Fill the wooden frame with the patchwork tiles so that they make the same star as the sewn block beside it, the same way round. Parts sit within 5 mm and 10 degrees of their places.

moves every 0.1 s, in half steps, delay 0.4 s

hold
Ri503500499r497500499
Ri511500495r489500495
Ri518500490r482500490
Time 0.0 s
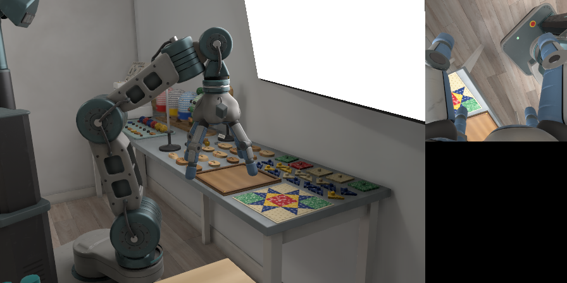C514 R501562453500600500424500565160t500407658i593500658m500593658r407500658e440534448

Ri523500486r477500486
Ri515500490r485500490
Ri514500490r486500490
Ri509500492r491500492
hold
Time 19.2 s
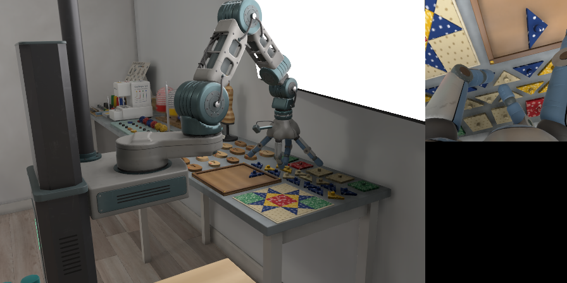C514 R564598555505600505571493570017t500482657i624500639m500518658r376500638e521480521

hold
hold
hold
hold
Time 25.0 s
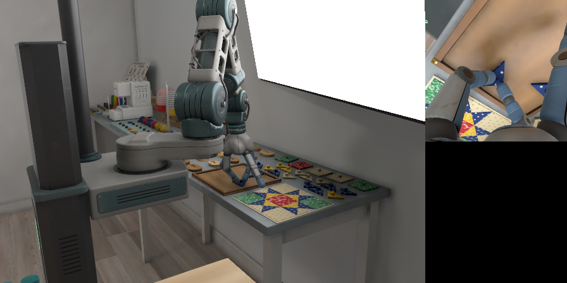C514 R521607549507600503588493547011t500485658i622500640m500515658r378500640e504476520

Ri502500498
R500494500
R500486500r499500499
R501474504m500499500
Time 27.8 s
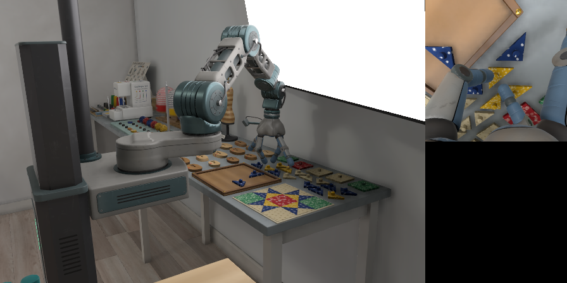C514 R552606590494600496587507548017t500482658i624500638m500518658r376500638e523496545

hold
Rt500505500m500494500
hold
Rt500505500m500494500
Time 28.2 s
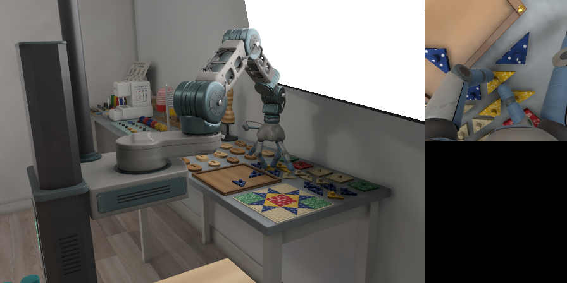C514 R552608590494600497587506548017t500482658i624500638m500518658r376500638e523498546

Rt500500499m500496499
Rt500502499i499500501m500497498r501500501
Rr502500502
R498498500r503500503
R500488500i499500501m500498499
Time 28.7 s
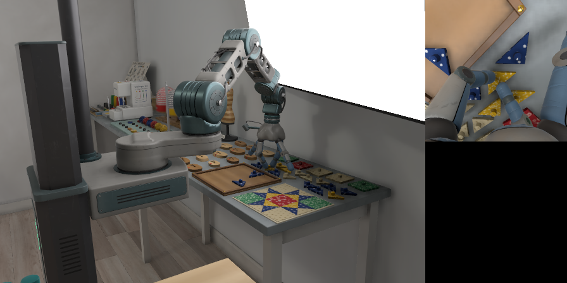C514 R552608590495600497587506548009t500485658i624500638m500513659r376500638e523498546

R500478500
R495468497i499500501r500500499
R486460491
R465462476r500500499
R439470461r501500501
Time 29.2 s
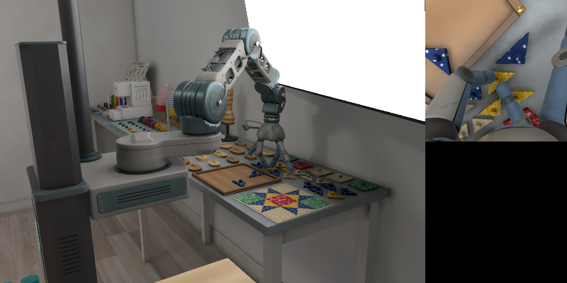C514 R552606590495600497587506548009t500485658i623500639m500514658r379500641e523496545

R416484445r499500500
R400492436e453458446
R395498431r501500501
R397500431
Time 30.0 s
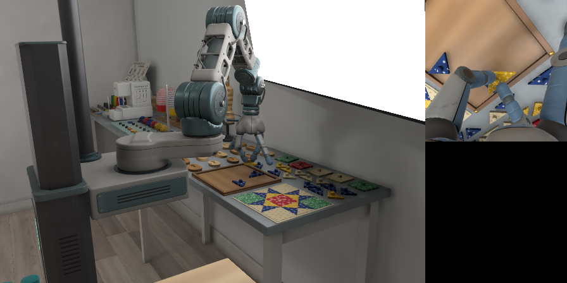C514 R526598573495600497588505548009t500485658i622500640m500514658r379500641e507479529

R477514486
hold
hold
hold
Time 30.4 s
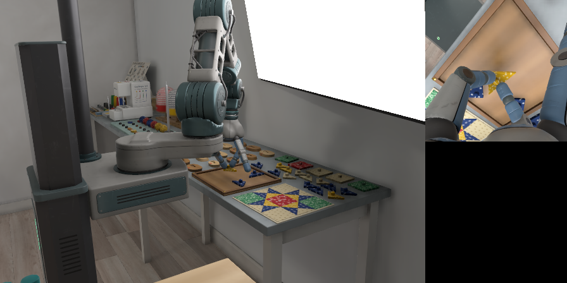C514 R509600562495600497588506548009t500485658i622500640m500514658r380500642e501476524

R498512498502500500500
R495522497502500498500
R498524498
R500520500
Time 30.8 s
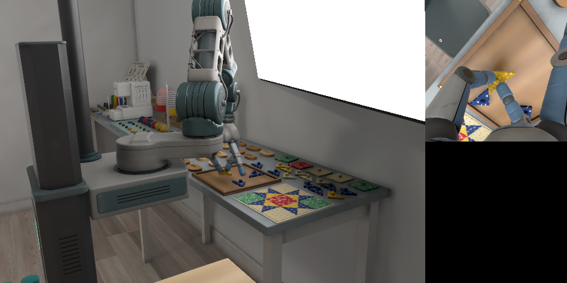C514 R508601561494600497587507548009t500485658i622500640m500514658r380500642e501476524

R500514500
R500508500
R500504500
hold
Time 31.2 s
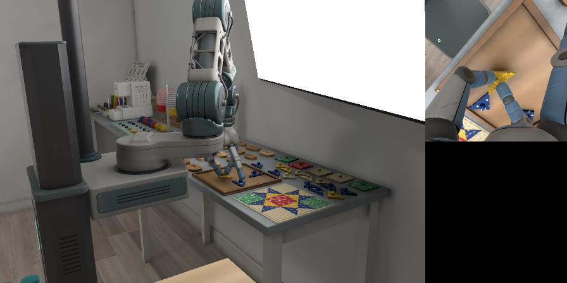C514 R507605561495600497588505548009t500485658i622500640m500514658r380500642e501478528

hold
hold
Rt500501499m500499499
Rt500501500m500501500
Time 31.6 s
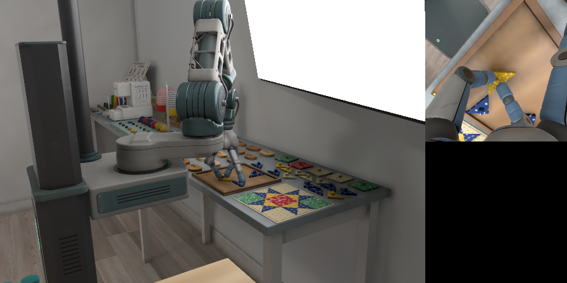C514 R507607561495600497588505548009t500485658i622500640m500514658r380500642e501478529

Rt500498500m500502500
Rt500495500m500504500
hold
Rt500498500i501500499m500503500r498500499
Rr497500498
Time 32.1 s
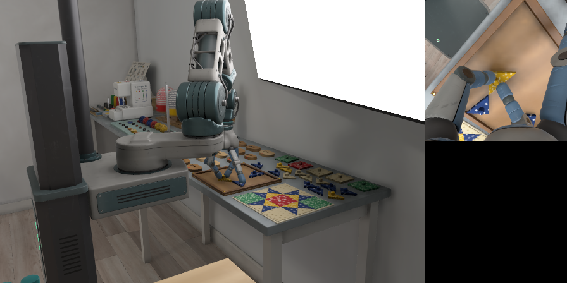C514 R507607561495600497588505548011t500485658i622500640m500515658r380500642e501478529

Ri502500498m500500499r497500497
R500494500
R500486500
R503474504r499500499
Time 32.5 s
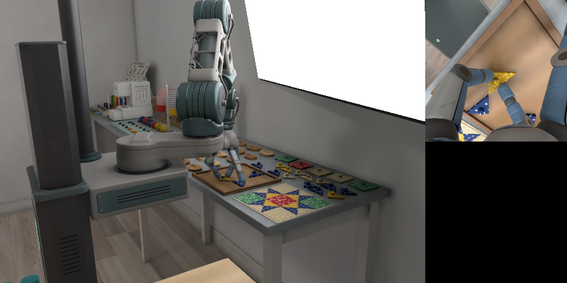C514 R507607561495600497588505548018t500482658i623500639m500518658r378500640e501478529

R508464509
R521464522
R539472543502500498500
R560484568503500495500
R573494583503500493500
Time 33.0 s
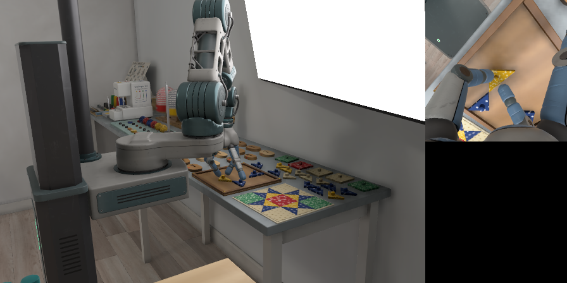C514 R508601562495600497588505548017t500482658i624500638m500518657r377500639e500476525

R581500590503500493500
R583500592504500491500
R580500588504500491500
R573502583504500491500
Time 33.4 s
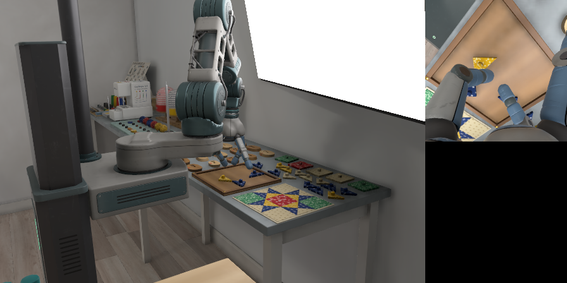C514 R519597574498600499588502548017t500482658i624500638m500518657r376500639e504478530

R560510568505500493500
R544516548505500495500
R526516528505500495500
R511508512
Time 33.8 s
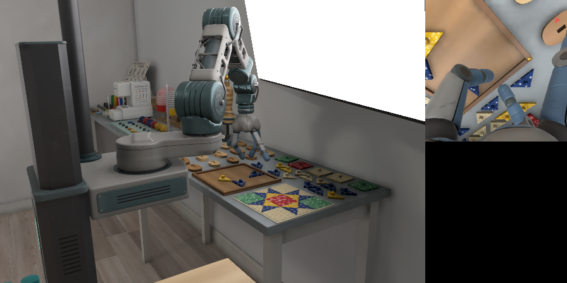C514 R536597593503600501588497548017t500482658i624500638m500518657r376500639e510486543

hold
hold
hold
R500518500
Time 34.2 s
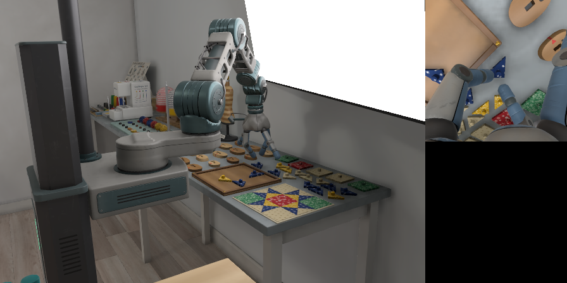C514 R542600600506600503588494548017t500482658i624500638m500518657r376500639e513490548

R500534500
R500538500
R500530498
R500518500500500500500
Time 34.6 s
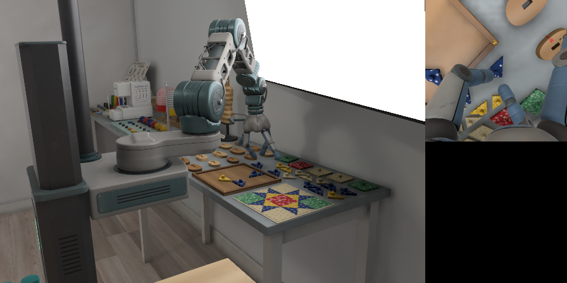C514 R542600600506600504587493548017t500482658i624500638m500518657r376500639e513491548

R500510500
hold
hold
Rt500506500m500496501
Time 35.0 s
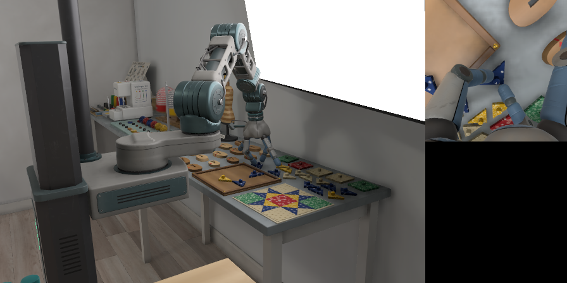C514 R542608600506600503587493548017t500482658i624500638m500518657r376500639e514494551

R500500500
Rt500506500m500495500
Rt500506500m500499500
Rt500502499m500497499
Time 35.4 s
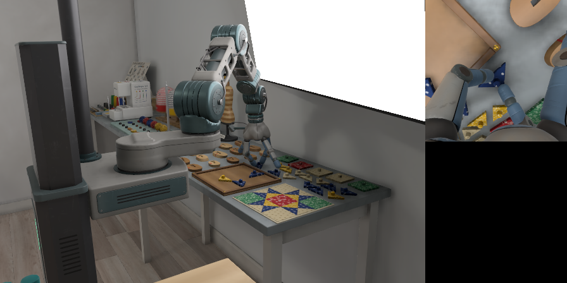C514 R543608600506600503587493548013t500484658i624500638m500516658r376500639e514494551

Ri499500501m500497498r501500501
R500500500
R500490500t500500499i498500501
R500480498e497494486
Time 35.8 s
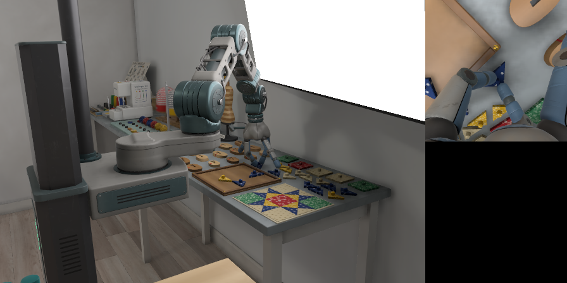C514 R542608600506600503587493548009t500488659i624500638m500516659r376500639e514494551

R495466497t500501499i498500501r501500501
R488460492
R468462484
R446472472
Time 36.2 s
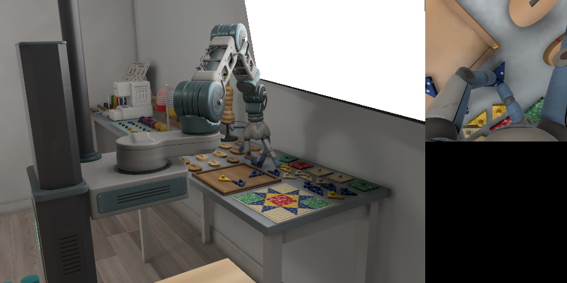C514 R542605600506600503587493548009t500486658i622500640m500515658r377500639e514494550

R427482459
R415492451
R409498451
R409500451
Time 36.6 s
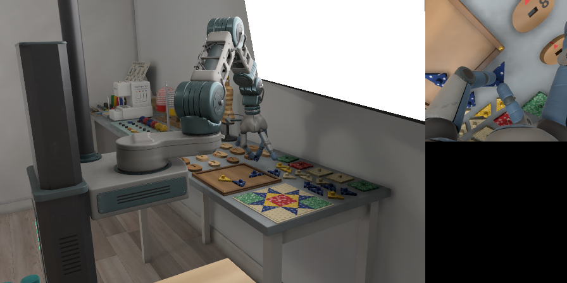C514 R536599597506600504587493548009t500486658i621500640m500515658r378500640e509487544

R415502453
R424506458
R443514468
R461518479
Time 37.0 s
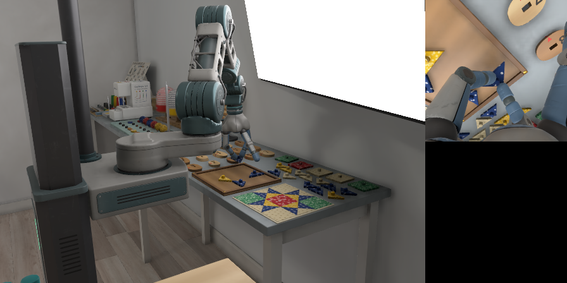C514 R515598585506600504587492548009t500486658i621500640m500515658r378500640e500480537

R482512489
hold
R500500500
hold
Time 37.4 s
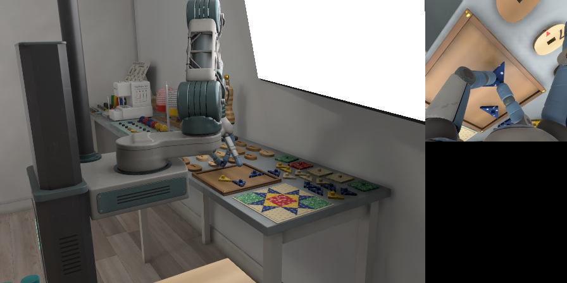C514 R504601579506600504587493548009t500486658i621500640m500515658r378500640e495477534

R500502500
R502512502
R502522502
R502524502
R502520500
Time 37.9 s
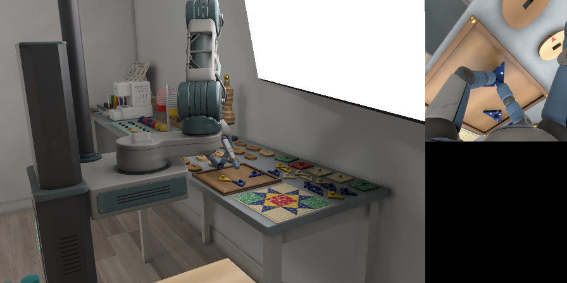C514 R504601579506600503587493548009t500486658i621500640m500515658r378500640e494477535

R500512500
R500508500
hold
hold
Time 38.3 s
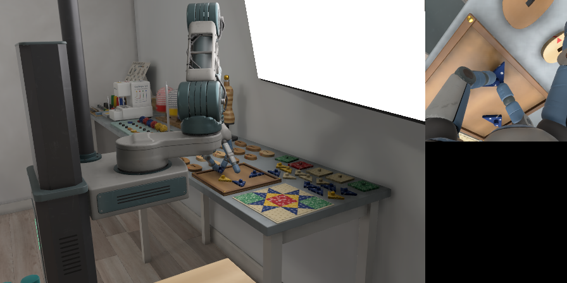C514 R504606579506600503587493548009t500486658i621500640m500515658r378500640e495480539

hold
R500500500m500499500
Rt500501500m500501500
Rt500498500m500502500
Rt500496500m500503500
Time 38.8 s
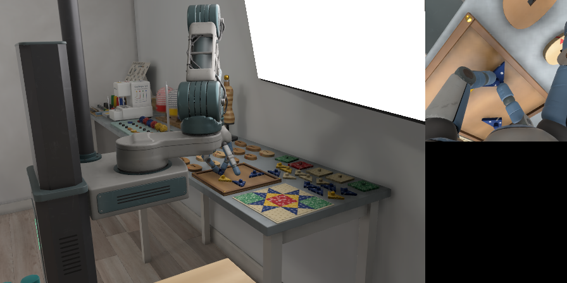C514 R504606579506600503587493548009t500486658i621500640m500515658r378500640e495480539

hold
Rt500497500i501500499r499500499
Ri502500498
Ri502500499r498500498
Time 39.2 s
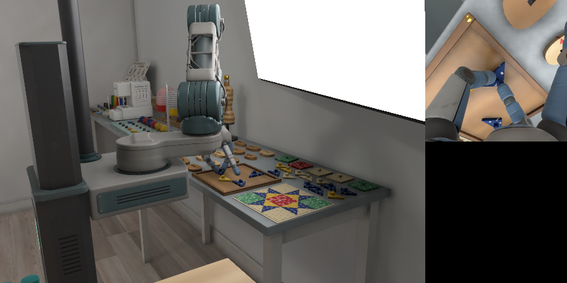C514 R504606579506600503587493548013t500485658i621500640m500517658r378500640e495480539

R500494500i501500500
R500486500i501500500
R504474499i501500499
R510464498
R530464498
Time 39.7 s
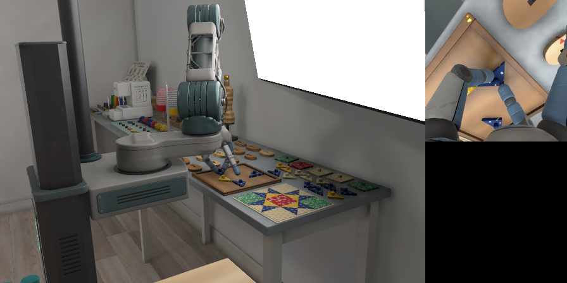C514 R504606579506600503587493548017t500482658i623500639m500518658r377500639e495480539

R558472497
R587484495
R607494495
R617500493
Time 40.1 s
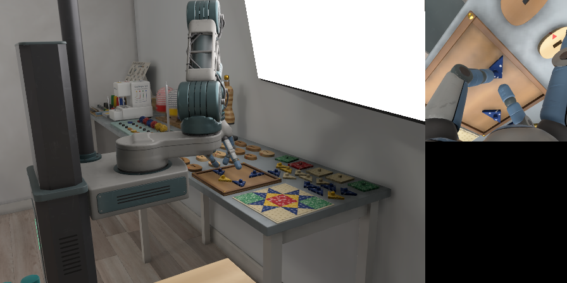C514 R507599579506600504587493548017t500482658i624500638m500518658r376500638e496477534

R621500493e557524491
R617500491e557530491
R609502493e553526498
R589508495e544524504
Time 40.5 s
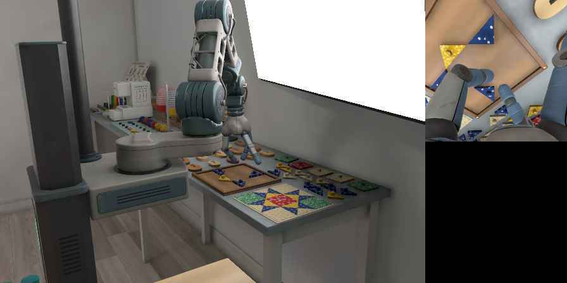C514 R528597578506600503587493548017t500482658i624500638m500518658r376500638e505479531

R563516498
R536516497
hold
hold
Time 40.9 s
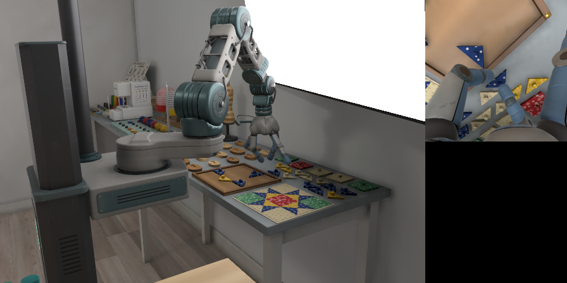C514 R551598577505600503587494548017t500482658i624500638m500518658r376500638e517485531

hold
hold
R500500500
R500502500
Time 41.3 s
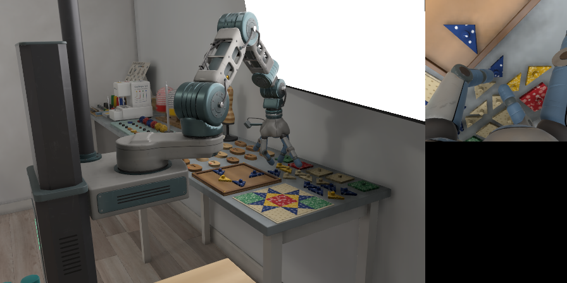C514 R556600576506600503587493548017t500482658i624500638m500518658r376500638e519487532

R500516500
R500532500
R500536500
R500530500
R500520500
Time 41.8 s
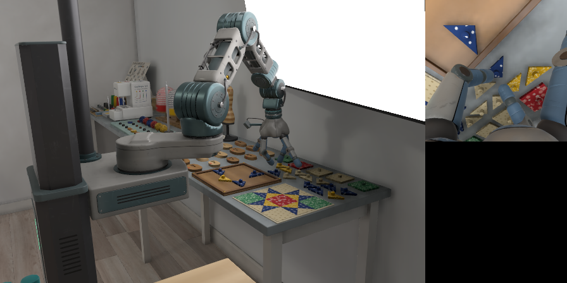C514 R555602576506600503587493548017t500482658i624500638m500518658r376500638e519488532

R500512500
hold
hold
Rt500505500m500495500
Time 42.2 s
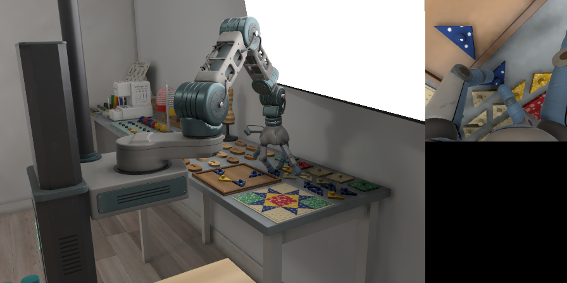C514 R556608576506600503587493548017t500482658i624500638m500518658r376500638e521491535

hold
Rt500506500m500495500
Rt500506500m500501500
Rt500501499m500498499
R500500500i499500501r501500501
